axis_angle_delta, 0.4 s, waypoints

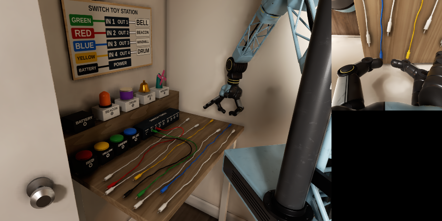R 702 -39 85, 8 4 -100, 72 69 9, 19, tips 0 -22 158, 30 125 157, 0 20 161, -30 124 157. Base. Camera -346 504 528, 92 -17 -35, -18 -98 0

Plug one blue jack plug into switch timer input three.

position: 0.5 -2.1 -0.5; rotation: -0.38 0.26 -0.89 4.2; thumb: 0.0 0.0 0.0; index: 0.0 0.0 0.0; middle: 0.0 0.0 0.0; ring: 0.0 0.0 0.0
